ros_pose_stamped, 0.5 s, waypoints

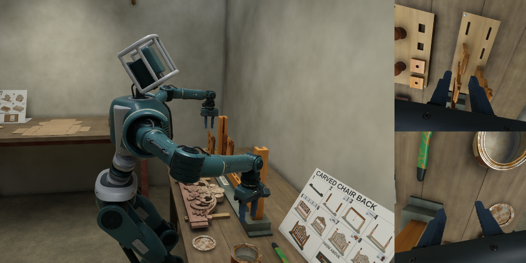R 400 -369 840, 0 0 -100, -88 -48 0, 50. L 471 581 928, 0 -1 -100, 100 -1 0, 30. Base. Camera 30 -1269 1419, 18 95 -27, 98 -19 2
right_pose: {position: {x: 0.3998, y: -0.3694, z: 0.8397}, orientation: {x: 0.861, y: -0.509, z: 0.000, w: 0.000}}
right_gripper: {position: 0.0499}
left_pose: {position: {x: 0.4707, y: 0.5813, z: 0.9282}, orientation: {x: 0.711, y: 0.704, z: -0.004, w: 0.001}}
left_gripper: {position: 0.0298}
base: {forward: 0.0000, left: 0.0000, turn_left: 0.000}

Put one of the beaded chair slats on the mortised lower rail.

right_pose: {position: {x: 0.3997, y: -0.3692, z: 0.8401}, orientation: {x: 0.861, y: -0.509, z: 0.000, w: 0.000}}
left_pose: {position: {x: 0.4760, y: 0.5930, z: 0.9168}, orientation: {x: 0.708, y: 0.706, z: 0.000, w: 0.001}}
base: {forward: 0.0000, left: 0.0001, turn_left: 0.000}
